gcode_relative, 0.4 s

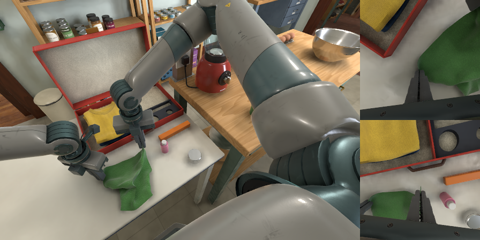R 496 -108 62, 0 0 -100, -34 -94 0, 3. L 481 77 19, 0 0 -100, -70 -71 0, 1. Base. Camera 121 -43 624, 54 -36 -76, -55 -83 0

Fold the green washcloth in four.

T1 G91 G1 X0.0 Y0.0 Z0.0 A0.0 B0.0 C0.0 S2.4
T2 G91 G1 X-0.5 Y-0.6 Z1.5 A0.0 B0.0 C0.0 S1.8
